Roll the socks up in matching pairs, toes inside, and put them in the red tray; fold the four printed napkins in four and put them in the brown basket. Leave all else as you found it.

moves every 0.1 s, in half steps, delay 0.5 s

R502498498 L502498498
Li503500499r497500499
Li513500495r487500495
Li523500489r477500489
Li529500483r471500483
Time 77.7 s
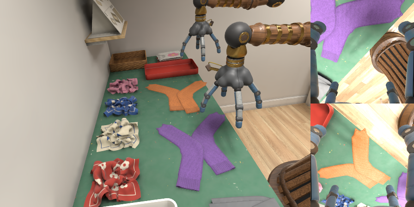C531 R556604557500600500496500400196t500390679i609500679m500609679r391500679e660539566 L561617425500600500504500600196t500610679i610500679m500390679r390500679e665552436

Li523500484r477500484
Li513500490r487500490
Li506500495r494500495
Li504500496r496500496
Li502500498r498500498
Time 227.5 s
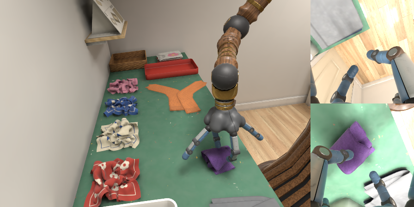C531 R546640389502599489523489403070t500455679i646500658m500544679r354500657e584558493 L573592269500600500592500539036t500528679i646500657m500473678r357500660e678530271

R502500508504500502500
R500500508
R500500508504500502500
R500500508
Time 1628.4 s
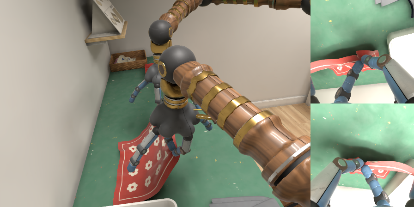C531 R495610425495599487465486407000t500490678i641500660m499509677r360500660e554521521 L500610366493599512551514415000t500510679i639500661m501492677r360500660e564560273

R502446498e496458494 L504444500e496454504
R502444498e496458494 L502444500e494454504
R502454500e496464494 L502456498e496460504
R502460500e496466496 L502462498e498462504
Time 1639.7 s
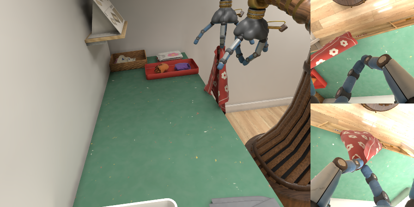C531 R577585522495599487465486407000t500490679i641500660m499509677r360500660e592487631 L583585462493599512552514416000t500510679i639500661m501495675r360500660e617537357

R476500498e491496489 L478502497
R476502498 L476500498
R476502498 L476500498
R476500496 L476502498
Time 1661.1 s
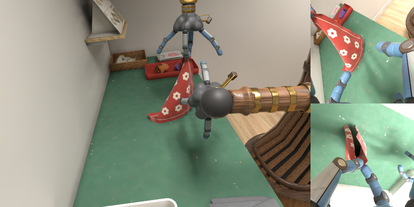C531 R528580482495599487465486407000t500490679i641500660m499509676r360500660e567486587 L535607425507550586600500491090t500555679i639500661m500445679r360500660e635564366

hold
hold
hold
hold
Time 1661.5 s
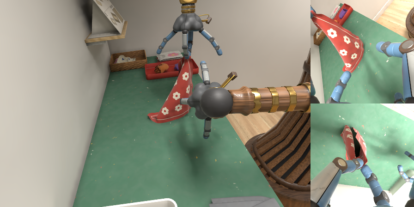C531 R528580482495599487465486407000t500490679i641500660m499509676r360500660e567486587 L535607425507550586600500491090t500555679i639500661m500445679r360500660e635564366

hold
hold
hold
hold
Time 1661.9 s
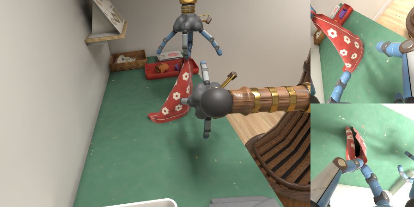C531 R528581483495599487465486407000t500490679i641500660m499509676r360500660e567486587 L535607426507550586600500491090t500555679i639500661m500445679r360500660e635564366

hold
hold
hold
hold
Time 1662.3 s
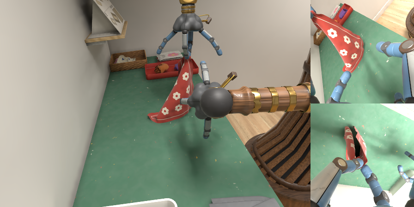C531 R528580483495599487465486407000t500490679i641500660m499509676r360500660e567486587 L535607426507550586600500491090t500555679i639500661m500445679r360500660e635564366

hold
hold
hold
hold
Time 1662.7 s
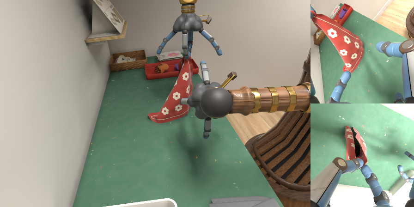C531 R528580483495599487465486407000t500490679i641500660m499509676r360500660e567486587 L535607426507550586600500491090t500555679i639500661m500445679r360500660e635564366

hold
hold
hold
hold
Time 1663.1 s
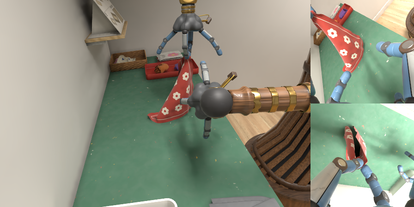C531 R528580483495599487465486407000t500490679i641500660m499509676r360500660e567486587 L535607426507550586600500491090t500555679i639500661m500445679r360500660e635564366

R503500518 L504502508492508503500e482482495
R504502534 L509504511486516505500
R503502540 L509504513484518505500
R503502540 L509506515482518503500
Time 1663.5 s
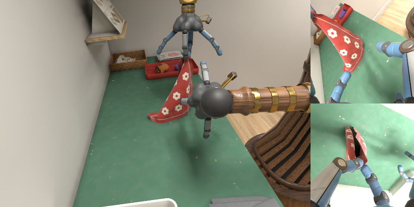C531 R528580483495599487465486407000t500490679i641500660m499509676r360500660e567486587 L535607426507550586600500491090t500555679i639500661m500445679r360500660e635564366

R503502540e510500527 L509504513482518503500
R502504538e510496525 L509504511484518505500
R504502538 L509506513484518505500
R504502538 L509504513484518503500
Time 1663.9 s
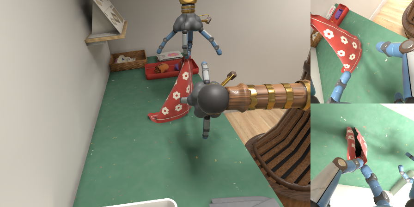C531 R528581487495599487465486407000t500490679i641500660m499509676r360500660e569487592 L536608427513556582599502484090t500555679i639500661m500445679r360500660e631561365

R502502538 L509506513484518503500
R502504538 L509506513482518505500
R502508536 L509504515482518507500
R504512536 L511504517485518509500
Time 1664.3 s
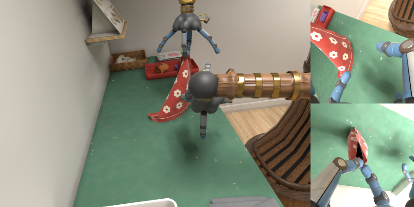C531 R528582495495599487465486407000t500490679i641500660m499509676r360500660e571486599 L538610429521566572595502470090t500555679i639500661m500445679r360500660e626557364

R504514534e509506519 L509506517485520511500e478480503
R504514534e509504517 L509506517485520511500e476480506
R504514532e509508517 L509506519485520511500e476484508
R504514534e509512517 L511506519485520511500e478486507
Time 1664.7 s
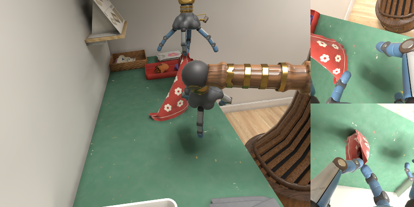C531 R528583503495599487465486407000t500490679i641500660m499509676r360500660e574487605 L540612431528575560590501457090t500555679i639500661m500445679r360500660e622553365

R504514534e509512517 L509504517485520511500e478484507
R502514534e509512517 L509506517487518509500
R502516532e511510519 L511506517487518509500
R504516532 L511506517485520511500
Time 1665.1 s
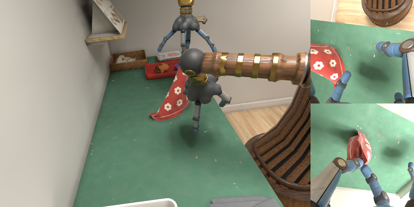C531 R529587510495599487465486407000t500490679i641500660m499509676r360500660e577488610 L541614434530583547583502444090t500555679i639500661m500445679r360500660e619550365

R504516530 L509506515489518517500
R504516528 L507506516495516520500
R506518528 L507506514497516520500
R506518528 L509506513495516522500
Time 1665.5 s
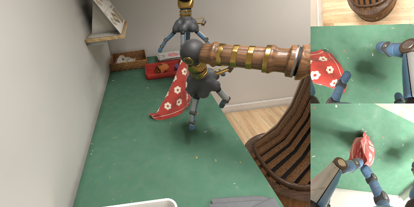C531 R529590517495599487465486407000t500490679i641500660m499509676r360500660e580489615 L543616438529590533574501432090t500555679i639500661m500445679r360500660e615547366

R504518528 L509508515495516522500
R504518528 L507508516497516522500
R504520528e509510511 L507506516497516520500
R504520526e509508511 L507506514497516520500
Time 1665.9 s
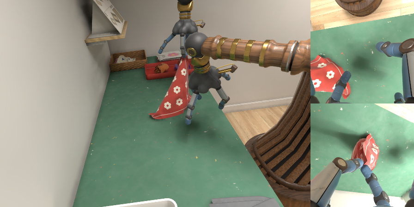C531 R529594524495599487465486407000t500490679i641500660m499509676r360500660e583492620 L544618441520595523563505423090t500555679i639500661m500445679r360500660e617547365

R504518528e509510509 L507508514497516522500e511500491
R504518528e511512513 L509508511497514520500
R504520524e509516509 L506502508497508512500
R502522524e504516504
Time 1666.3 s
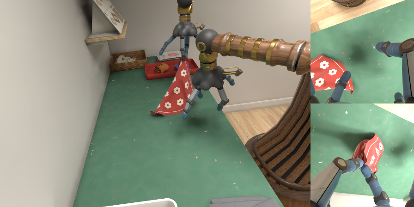C531 R530599530495599487465486407000t500490679i641500660m499509676r360500660e586494623 L545620444506598518551513415090t500555679i639500661m500445679r360500660e620549363

R502524524e504514504 L500498500500500502500
R503524522
R503522522
R503524522
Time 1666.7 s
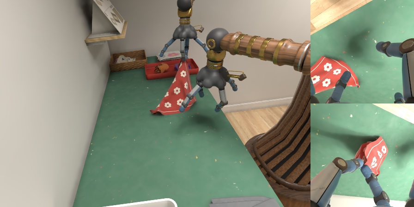C531 R530603536495599487465486407000t500490679i641500660m499509676r360500660e588496627 L546622447494599516539517410090t500555679i639500661m500445679r360500660e623549361

R503524522
R503522522
R503512514
hold
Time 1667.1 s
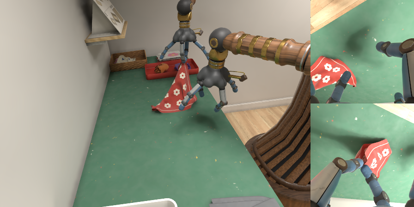C531 R530609541495599487465486407000t500490679i641500660m499509676r360500660e590499629 L545622447493598516539517409090t500555679i639500661m500445679r360500660e623549360

hold
R502498498
hold
hold
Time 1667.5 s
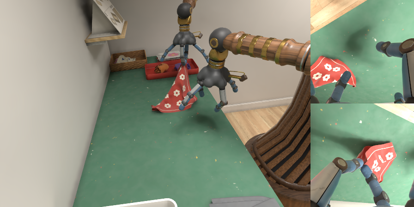C531 R531614546495599487465486407000t500490679i641500660m499509676r360500660e593502631 L546622447493598516539517409090t500555679i639500661m500445679r360500660e623549360

R502498498 L502500498
hold
R502498498 L502500498
hold
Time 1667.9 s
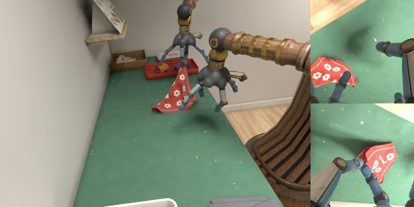C531 R530614546495599487465486407000t500490679i641500660m499509676r360500660e592502631 L546622447493598516539517409090t500555679i639500661m500445679r360500660e623549360

hold
hold
R494498506
R485498515
R483498517
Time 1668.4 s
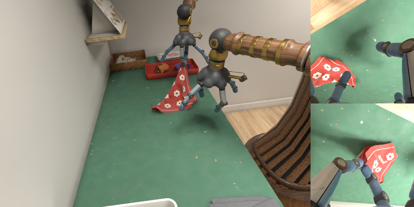C531 R530614546495599487465486407000t500490679i641500660m499509676r360500660e592502631 L545622446493598516539517409090t500555679i639500661m500445679r360500660e624549360

R483498517e498500498
R483498517e498498498
R483498517e496504494
R481498517e496504494
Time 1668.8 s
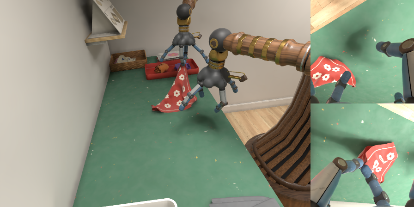C531 R529614547495599487465486407000t500490679i641500660m499509676r360500660e592502631 L545622446493598516539517409090t500555679i639500661m500445679r360500660e624549360

R483498517
R483498517
R483498517
R483498517
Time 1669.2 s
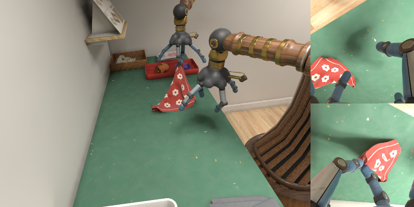C531 R524614551495599487465486407000t500490679i641500660m499509676r360500660e592502631 L545622446493598516539517409090t500555679i639500661m500445679r360500660e624549360

R483498517
R483498517
R483498517
R481498517
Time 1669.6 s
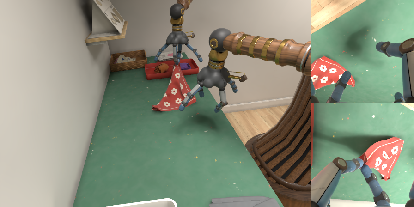C531 R520614555495599487465486407000t500490679i641500660m499509676r360500660e592502631 L545622446493598516539517409090t500555679i639500661m500445679r360500660e624549360

R481500517
R481500517e493504490
R481500519e493504490
R481500519e493508490
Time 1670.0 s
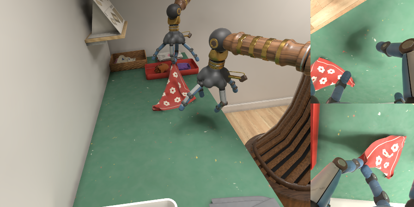C531 R516614559495599487465486407000t500490679i641500660m499509676r360500660e593503631 L545622446493598516539517409090t500555679i639500661m500445679r360500660e624549360

R483500517e493510490
R483500517e493508490
R483500517e493506490
R481500517e491508489
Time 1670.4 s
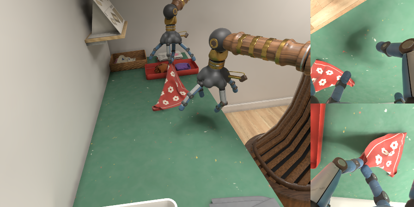C531 R511615563495599487465486407000t500490679i641500660m499509676r360500660e592504630 L545622446493598516539517409090t500555679i639500661m500445679r360500660e624549360

R481498519e491508489
R483500519e489510487
R483500517
R491498509
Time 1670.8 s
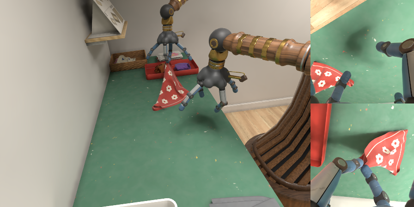C531 R507615567495599487465486407000t500490679i641500660m499509676r360500660e591505629 L545622446493598516539517409090t500555679i639500661m500445679r360500660e624549360

hold
hold
R502498500
hold
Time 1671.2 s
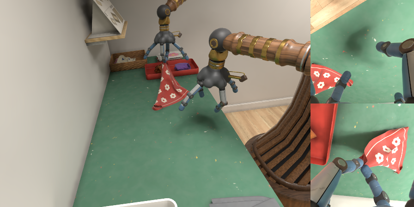C531 R502616571496599487465486407000t500490679i641500660m499509676r360500660e590506628 L545622446493598516539517409090t500555679i639500661m500445679r360500660e624549360

hold
Lt500487501m500506502
hold
Lt500486500m500506502
Lt500492499m500506502
Lm500506501
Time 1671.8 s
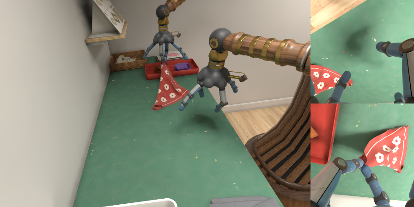C531 R502616572495599487465486407000t500490679i641500660m499509676r360500660e590506628 L545622446493598516539517409090t500555679i639500661m500445679r360500660e624549360

Lm500506501
Lm500506501
Lm500506501
Lm500506501
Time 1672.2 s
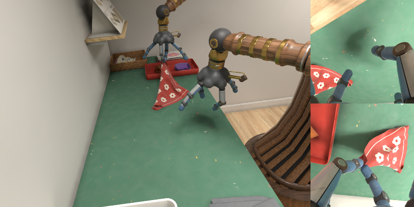C531 R502616572495599487465486407000t500490679i641500660m499509676r360500660e590506628 L545622446493598516539517409068t500539679i639500661m500452681r360500660e624549360

Lm500506501
Lm500506501
Lm500506501
L500500504m500508500
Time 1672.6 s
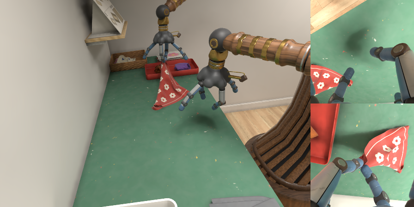C531 R502616572495599487465486407000t500490679i641500660m499509676r360500660e590506628 L545622446493598516539517409059t500537679i639500661m500459683r360500660e624549360

L494506534504500502500m500510499
L486514567508500503500m500511497
L481516583508500503500m500512496
L479516583508500503500m500512496e463518552
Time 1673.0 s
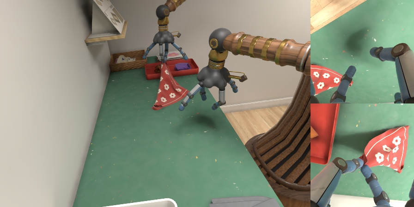C531 R502616572495599487465486407000t500490679i641500660m499509676r360500660e590506628 L545622446493598516539517409052t500537679i639500661m500465684r360500660e624549360

L481516583508500505500m500510497e465516552
L481518581508500505500e469518554
L481516581508500505500e471520556
L481516581510500505500e473518556
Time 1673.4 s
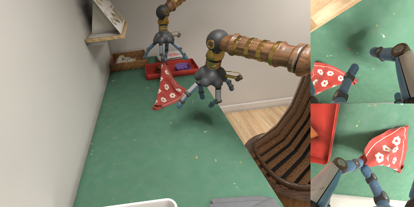C531 R502616572495599487465486407000t500490679i641500660m499509676r360500660e590506628 L542625459492598520538522410040t500537679i639500661m500478682r360500660e619553368

L481518583510500505500e475518556
L479516579508498505500e475516556
L483514573508498505500e477514554
L484512565506498506500e481510549
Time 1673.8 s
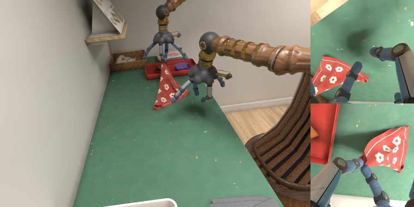C531 R502616572495599487465486407000t500490679i641500660m499509676r360500660e590506628 L538629478489596526538528412030t500537679i639500661m500487679r360500660e612556379

L484510559506496506500e481508549
L484510559506496504500e481506549
L484512559506496504500e481506551
L484512559506496504500e481504553
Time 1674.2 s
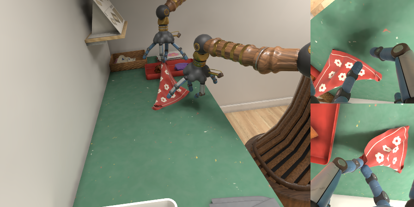C531 R502616572495599487465486407000t500490679i641500660m499509676r360500660e590506628 L533633496487594531537534414030t500537679i639500661m500488679r360500660e607560391

L482512561506496506500e483502553
L482512559504496506500
L484512559504496504500
L484510561506496504500
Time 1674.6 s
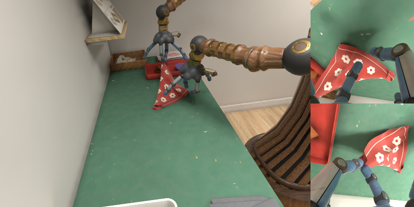C531 R502616572495599487465486407000t500490679i641500660m499509676r360500660e590506628 L529636510485593535539538416030t500537679i639500661m500488679r360500660e602561402

L484510561506496504500
L483510555506498506500
L492504533504498504500
L499498508
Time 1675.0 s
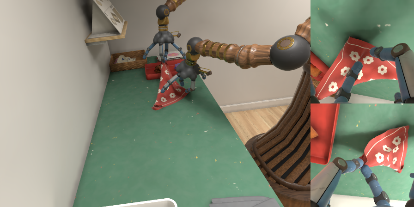C531 R502616572495599487465486407000t500490679i641500660m499509676r360500660e590506628 L525639524482591537540541418030t500537679i639500661m500488679r360500660e599561414

hold
hold
hold
hold
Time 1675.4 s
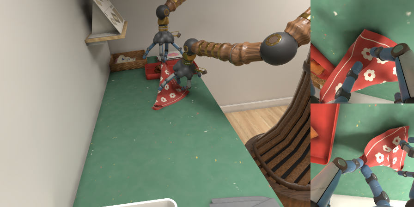C531 R502616572495599487465486407000t500490679i641500660m499509676r360500660e590505628 L522642536480589540541545420030t500537679i639500661m500488679r360500660e597561424

L500510506
L497520512
L497522514e490494529
L499522512
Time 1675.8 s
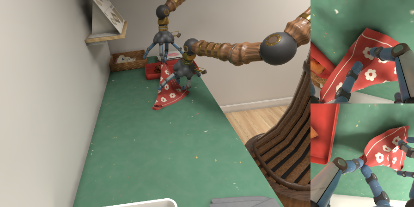C531 R502616572495599487465486407000t500490679i641500660m499509676r360500660e590505628 L521641535479589540541545421030t500537679i639500661m500488679r360500660e597561423

L500520506
L502518500
L502516498
L502516496
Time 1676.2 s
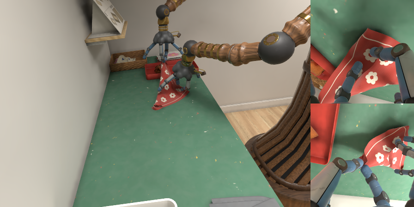C531 R502616572495599487465486407000t500490679i641500660m499509676r360500660e590506628 L521645538480589540541545421030t500537679i639500661m500488679r360500660e597561427

R501500492 L497510490
R499504488 L491502483
R497506486 L487500479500502502500
R497506486 L487500477
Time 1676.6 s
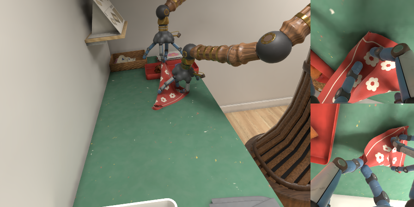C531 R502616572495599487465486407000t500490679i641500660m499509676r360500660e590506628 L520650539479589540541545421030t500537679i639500661m500488679r360500660e597562430

R499506486 L488500477500502500500
R499506486 L489498479
R499506486 L489498481
R499506486 L489498479
